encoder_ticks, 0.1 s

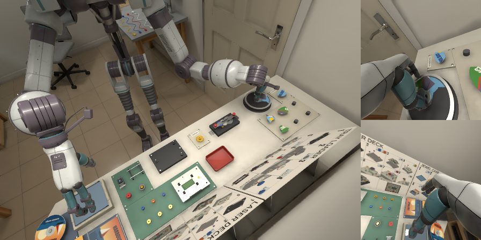R joints 59 20 -37 93 25 -93 35, 798 -92 292, 0 0 -100, 100 0 0, 119, tips 21 -14 152, 30 130 154, 6 130 155. L joints 18 16 37 93 -34 -112 84, 384 719 25, -1 1 -100, 72 -69 -1, 24, tips 24 -27 133, 25 -89 135, 8 -54 90. Torso joints 568. Base. Camera 1064 196 849, -61 5 -79, 21 97 -11
2715,2277,1630,3102,2331,992,2449,119,21,-14,152,30,130,154,6,130,155,2249,2229,2465,3105,1656,771,3002,24,24,-27,133,25,-89,135,8,-54,90,568,0,0,2048

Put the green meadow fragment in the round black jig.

2716,2277,1631,3102,2331,992,2449,119,21,-14,152,30,130,154,6,130,155,2258,2224,2471,3115,1643,767,2984,28,25,-24,133,25,-92,135,8,-54,92,568,0,0,2048
